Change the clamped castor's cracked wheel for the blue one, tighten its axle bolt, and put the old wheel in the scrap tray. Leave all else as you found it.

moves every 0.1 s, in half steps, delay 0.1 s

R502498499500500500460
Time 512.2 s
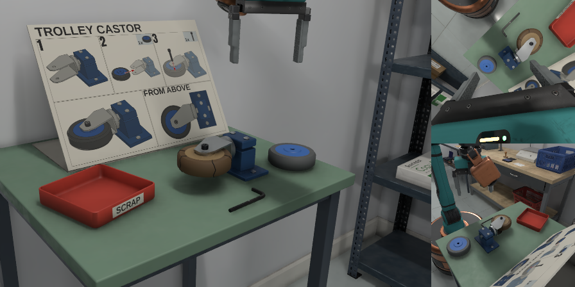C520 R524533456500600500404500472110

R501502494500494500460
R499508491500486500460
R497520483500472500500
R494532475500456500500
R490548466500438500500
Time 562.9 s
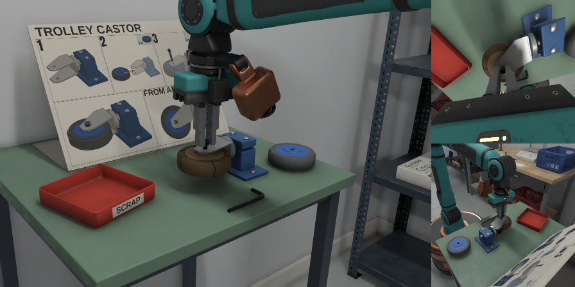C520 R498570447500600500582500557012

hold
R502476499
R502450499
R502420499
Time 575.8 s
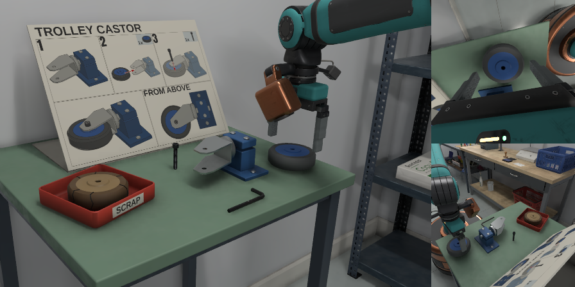C520 R544580478500600500566500425110

R501562497
R501544497
hold
hold
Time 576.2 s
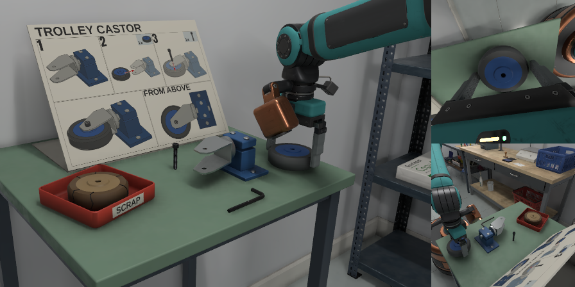C520 R544589478501600500566500425110

R502502499499500503460
R502500499498500501460
R502500499500500500460
R502498499500500500490
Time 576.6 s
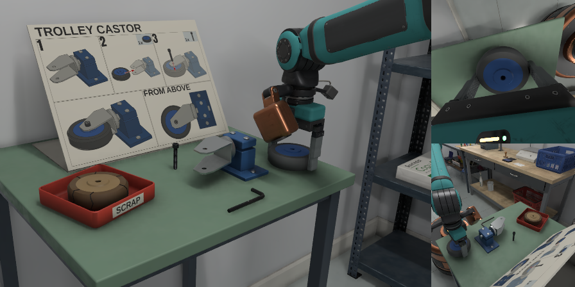C520 R544589478500600500566500425100

R501498497500500500490
R501498497500500500490
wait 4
R502470499
R499438498
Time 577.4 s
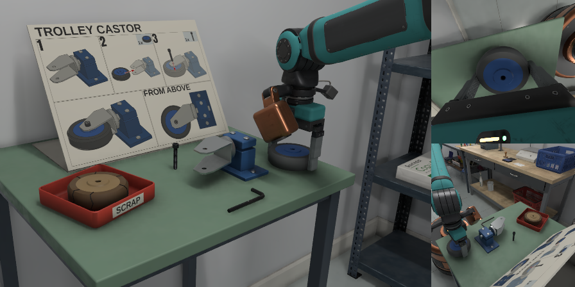C520 R544589478500600500566500425100

R490394492
R475366478
R441370455
R408390428
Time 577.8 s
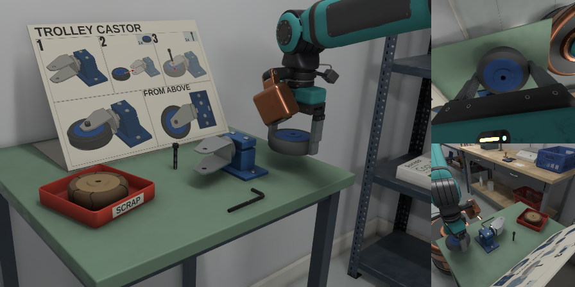C520 R543578478500600500566500425100

R379416408
R365434398
R359442392499502503500
R358444391
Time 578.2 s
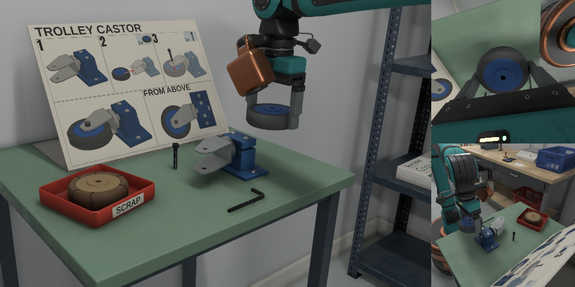C520 R528564467501600500566500425100

R355446390
R355446390
R355448390
R359458392
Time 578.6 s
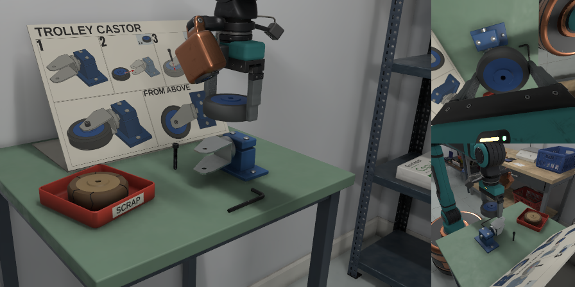C520 R504555449500600500565500424100

R382506409
R409562430
R444618455
R471648476
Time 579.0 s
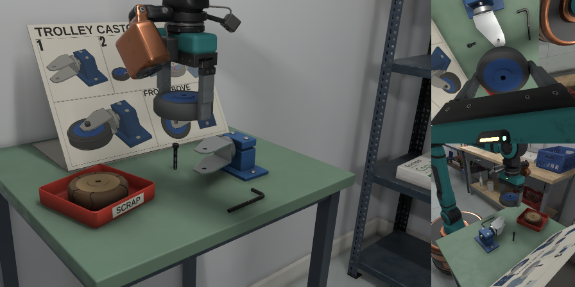C520 R487554437500600500565500424100

R491642489
R500618496
R502576496500500500500
R503540498
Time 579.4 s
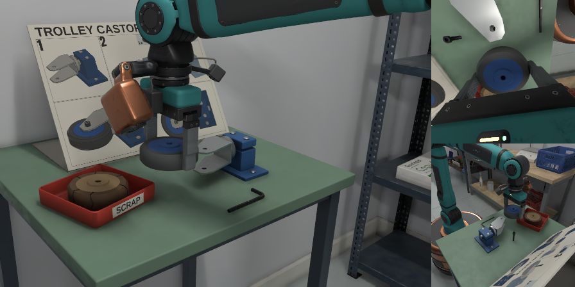C520 R484575434500600500565500424100

hold
hold
hold
hold
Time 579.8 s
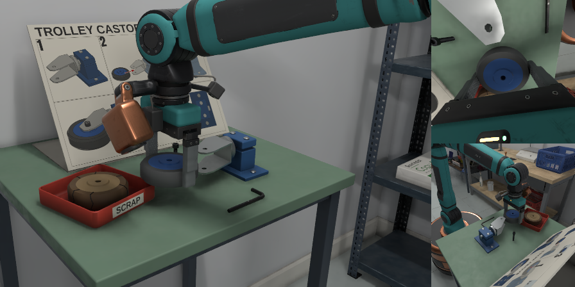C520 R484580434500600500565500424100

R518496514
R537496529
R554496544
R562496551
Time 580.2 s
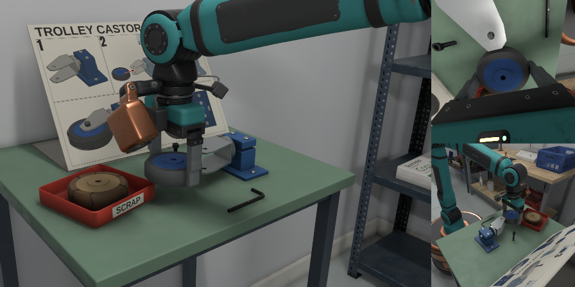C520 R487580437500600500565500424100

R560496550
R555496546
R547496537
R537496529
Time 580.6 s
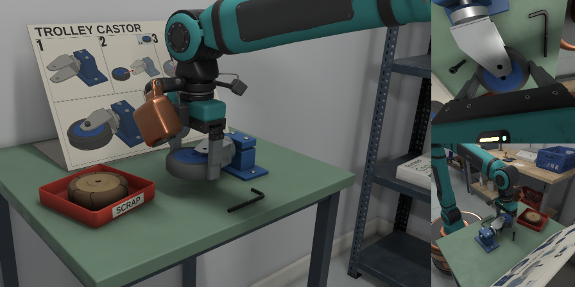C520 R495580444500600500565500424100

R525496517
R515496509
R508498505
R504500500500500500510
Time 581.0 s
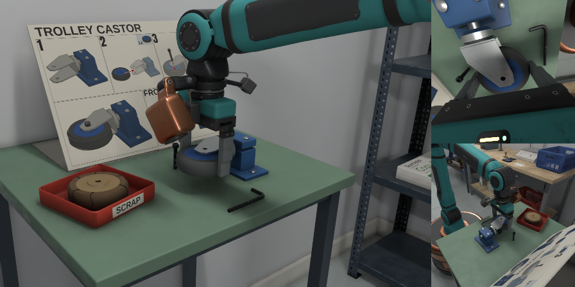C520 R498580447500600500565500424100

hold
hold
R502498499
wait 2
R502474499
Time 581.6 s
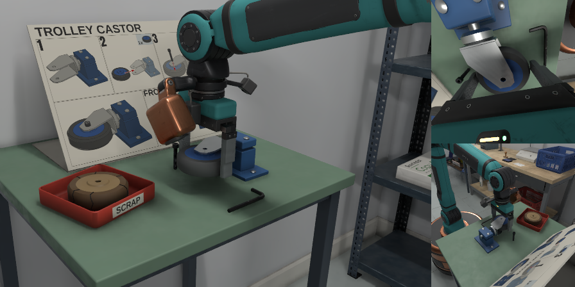C520 R498581447500600500565500424110

R502448499
R497414507500492500500
R489400516500480500500
R473426536500460500500
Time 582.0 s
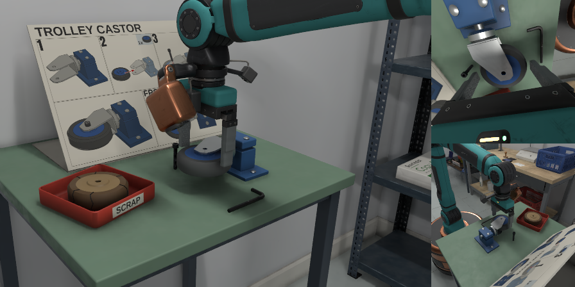C520 R498573447500600500566500425110

R458464553500440500460
R447500566500424500460
R441518572500418500460
R444522568501422502460
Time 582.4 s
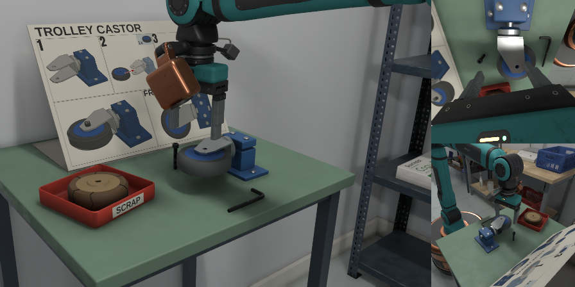C520 R491568456500600500588500452069

R453522560501432502460
R465524546501448502500
R477526531500464500500
R489522516
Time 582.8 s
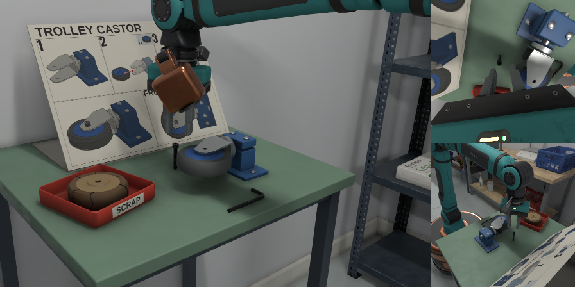C520 R484572464500600500598500482029

R495512508500490500500
hold
R502500499
hold
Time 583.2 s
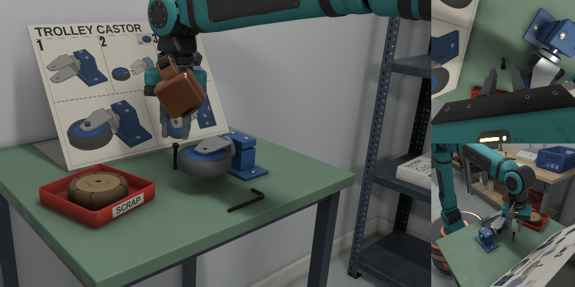C520 R483574465500600499599500486029

hold
R503508498
R503518498
R503526498
R502526499
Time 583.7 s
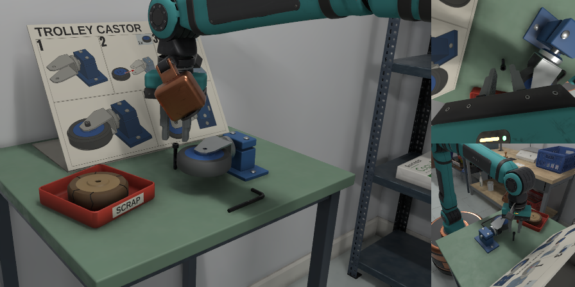C520 R484575465500600500599500486029

R502518499
hold
hold
hold
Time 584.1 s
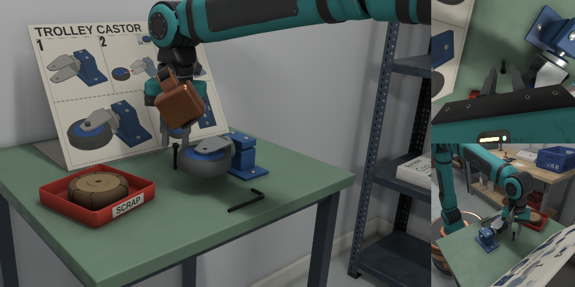C520 R484579465500600500599500486029

R503498498500500500472
hold
hold
hold
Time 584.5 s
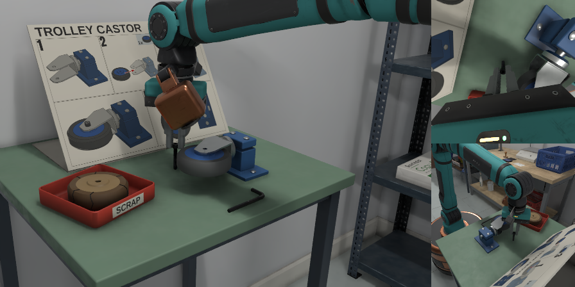C520 R484579465500600499599500486012

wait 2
R502472499
R502446499
R506408491501492502500
R515386483500482500500
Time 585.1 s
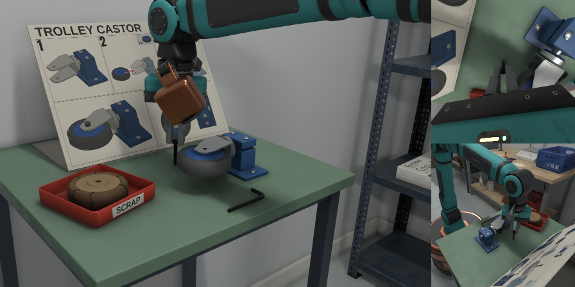C520 R484575465500600499599500486012

R530396465500460500500
R544416449500440500500
R554440435500424500500
R560452429500416500500
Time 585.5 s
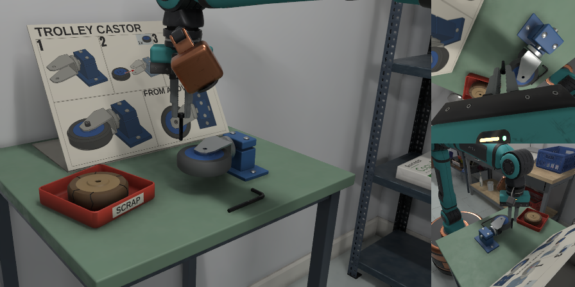C520 R487561460500600500600500506012

R558460431500418500500
R553468438500426500500
R542480450500442500500
R532494464500458500500
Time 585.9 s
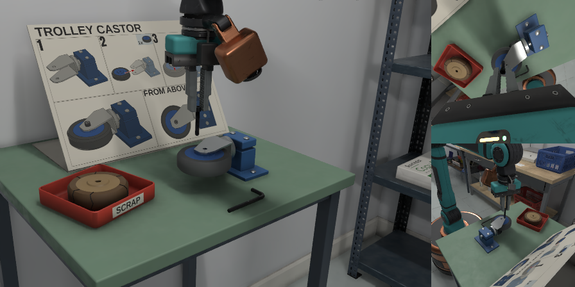C520 R495555451500600500589500546012

R518512477500474500500
R510526486
R506526494
hold
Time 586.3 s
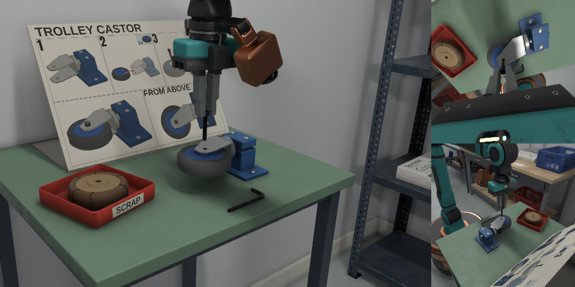C520 R498557447500600500581500558012

R503506498
hold
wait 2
R502502499
R502504499
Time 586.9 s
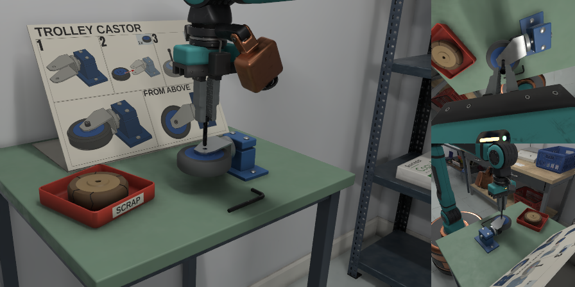C520 R498559447500600500581500558012

R502508499
R503510498
R503512498
R503512498
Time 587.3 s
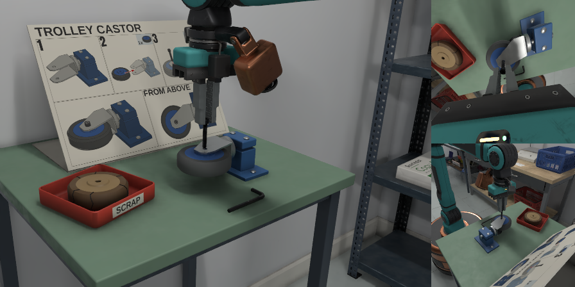C520 R498560447500600500581500558012

R502512499
R502512499
hold
hold
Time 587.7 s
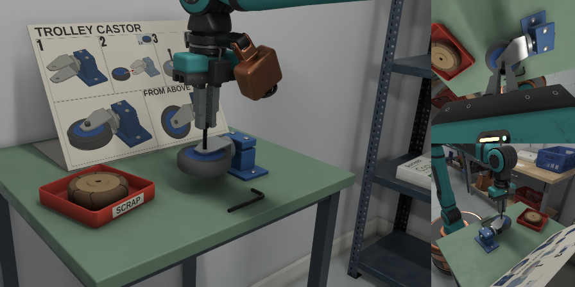C520 R498562447500600500581500558012

hold
hold
R503512498
R503526498
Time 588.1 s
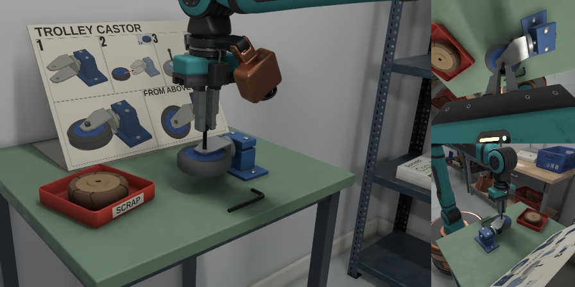C520 R498563447500600500581500558012

R503536498
R502538499
R502532499
R502526499500508500500
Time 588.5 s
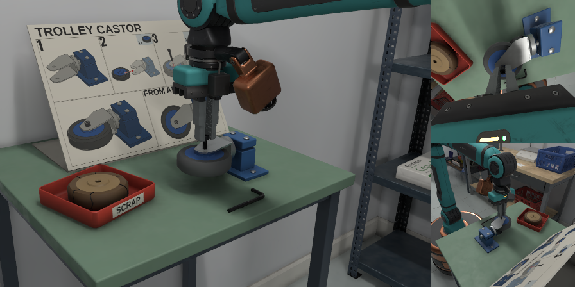C520 R498568447500600500581500558012

R502516499500546500500
R503508498502592499500
R502502499501630502500
R501502497500650500500
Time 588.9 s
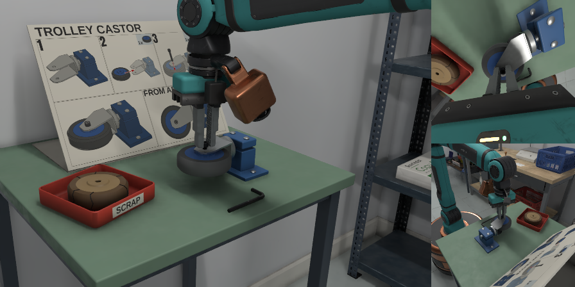C520 R498571447500600500596500529012

R501502497500658500500
R501502497500662500500
R501502497500664500500
R501502497501664502500
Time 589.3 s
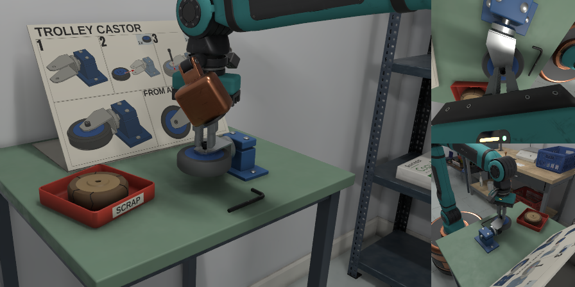C520 R498571447501600500591499459012

R501502497501664502500
R501502497501664502500
R502502499501664502500
R502502499501664502500
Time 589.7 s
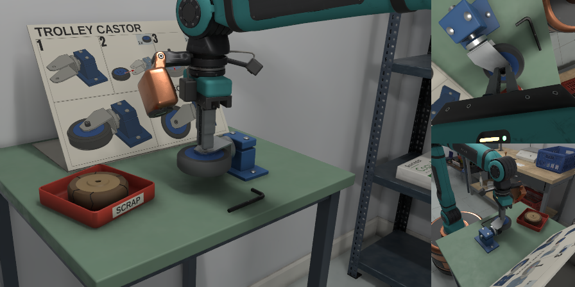C520 R498571447501600500521500402012

R502502499501664502500
R501502497501664502500
R501502497501664502500
R501502497500664500500
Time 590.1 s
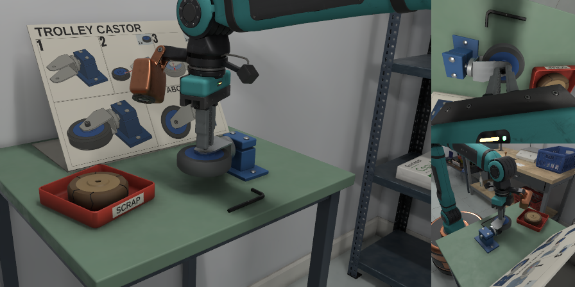C520 R498571447500600500442500419012

R501502497500664500500
R501502497500664500500
R501502497500664500500
R501502497500664500500
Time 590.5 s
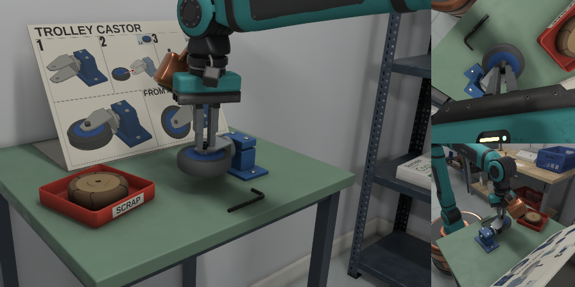C520 R498571447500600500402500478012

R501502497500664500500
R501502497500664500500
R501502497500664500500
R501502497500664500500
